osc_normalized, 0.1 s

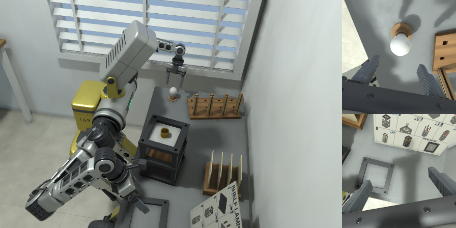R 249 -420 332, 50 0 -87, 43 -87 25, 110. L 253 460 121, -8 -33 -94, 97 -24 1, 75. Base. Camera 381 -923 1245, -7 71 -70, 99 14 5

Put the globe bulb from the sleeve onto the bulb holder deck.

[0.000, 0.000, 0.000, 0.000, 0.000, 0.000, -1.00, 0.000, -0.001, -0.075, 0.000, 0.000, 0.000, -0.36, 0.000, 0.000, 0.000]
